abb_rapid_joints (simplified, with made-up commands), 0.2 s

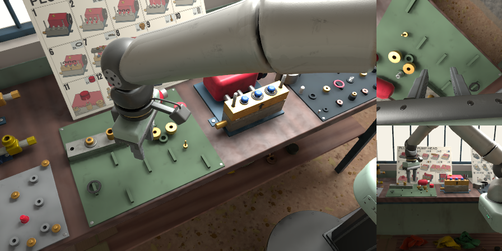R joints 13 46 -35 88 29 56 -13, 506 -344 83, -1 0 -100, 70 72 -1, 39. Torso joints 532. Camera 587 5 621, -28 -53 -80, -89 45 1
MoveAbsJ [13.1,45.6,-35.3,88.0,29.3,56.2,-12.6], v10, fine, tool0;
g_MoveTo 39.1;
Set_torso [531.7];

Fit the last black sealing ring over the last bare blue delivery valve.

MoveAbsJ [12.6,51.6,-35.4,78.2,31.6,60.4,-1.7], v300, fine, tool0;
